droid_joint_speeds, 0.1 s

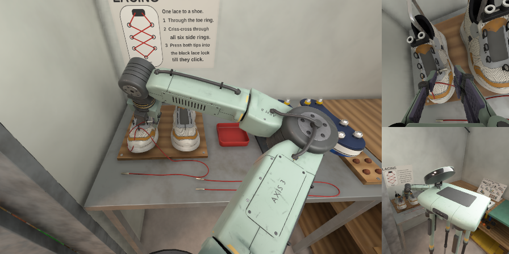R joints 65 101 -72 121 82 -85 -91, 740 -24 134, 50 -3 -86, -45 -86 -24, 38. Torso joints 600. Base. Head -17 41. Camera 236 -25 517, 72 -22 -66, -29 -96 0

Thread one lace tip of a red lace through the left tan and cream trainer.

[0.12, -0.24, 0.08, 0.16, -0.22, 0.04, 1.39, 0.82, 0.002, 0.000, 0.000, 0.00, 0.00, 0.00]
